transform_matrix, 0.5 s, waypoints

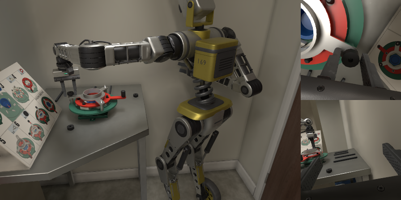R 256 -110 138, 60 76 25, 78 -63 5, 110. L 335 549 112, 0 1 -100, 26 97 1, 36. Base. Camera -626 771 514, 72 -53 -44, -59 -80 -1
right matrix: -0.191 0.776 0.601 0.256 -0.161 -0.629 0.761 -0.110 0.968 0.049 0.245 0.138; gripper: 0.110
left matrix: -0.966 0.259 0.000 0.335 0.259 0.966 0.007 0.549 0.002 0.007 -1.000 0.112; gripper: 0.036
base: 0.000 0.000 0.000

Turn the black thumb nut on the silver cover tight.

left matrix: -0.214 0.977 0.004 0.335 0.977 0.214 0.007 0.549 0.006 0.005 -1.000 0.112; gripper: 0.000
